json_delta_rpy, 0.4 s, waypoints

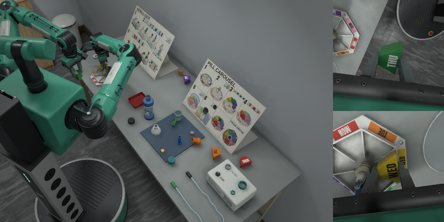R 604 164 42, 0 1 -100, 62 79 1, 37. L 360 122 200, 0 -2 -100, -99 13 0, 37. Base. Camera -412 -860 1239, 57 32 -76, 49 -87 1

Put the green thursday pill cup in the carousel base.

{"right": {"position": {"x": 0.6, "y": -0.4, "z": -1.1}, "rotation": {"roll": -0.1, "pitch": 0.1, "yaw": 0.0}, "grip": 0.47}, "left": {"position": {"x": 0.2, "y": -0.2, "z": 0.0}, "rotation": {"roll": 0.1, "pitch": 0.0, "yaw": 0.0}, "grip": 0.24}, "base": {"forward": 0.1, "left": 0.2, "turn_left": 0.0}}
